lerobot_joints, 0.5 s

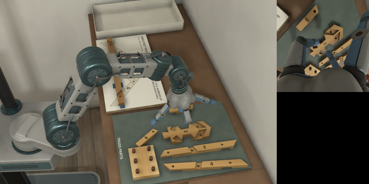R joints 23 -39 25 90 3 54 91, 663 55 110, 19 2 -98, 22 -98 2, 39, tips 0 -29 158, 125 0 138, 0 29 158, -125 0 138. Torso joints 583. Base. Camera 472 -750 1115, 1 68 -73, 100 -3 -2
{"j1.pos": 22.9, "j2.pos": -39.5, "j3.pos": 25.0, "j4.pos": 90.4, "j5.pos": 3.4, "j6.pos": 53.9, "j7.pos": 90.9, "grip.pos": 25, "thumb_x.pos": 0.0, "thumb_y.pos": -29.0, "thumb_z.pos": 157.6, "index_x.pos": 124.6, "index_y.pos": 0.0, "index_z.pos": 137.6, "middle_x.pos": 0.0, "middle_y.pos": 29.4, "middle_z.pos": 157.7, "ring_x.pos": -124.7, "ring_y.pos": 0.0, "ring_z.pos": 137.5, "t1.pos": 583.2, "forward.pos": 0.0, "left.pos": 0.0, "turn_left.pos": 0.0}

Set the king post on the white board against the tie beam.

{"j1.pos": 18.7, "j2.pos": -29.0, "j3.pos": 39.4, "j4.pos": 75.1, "j5.pos": -0.5, "j6.pos": 65.5, "j7.pos": 91.6, "grip.pos": 25, "thumb_x.pos": 0.0, "thumb_y.pos": -29.3, "thumb_z.pos": 157.6, "index_x.pos": 124.5, "index_y.pos": 0.0, "index_z.pos": 137.7, "middle_x.pos": 0.0, "middle_y.pos": 29.2, "middle_z.pos": 157.8, "ring_x.pos": -124.2, "ring_y.pos": 0.0, "ring_z.pos": 137.7, "t1.pos": 583.2, "forward.pos": 0.0, "left.pos": 0.0, "turn_left.pos": 0.0}
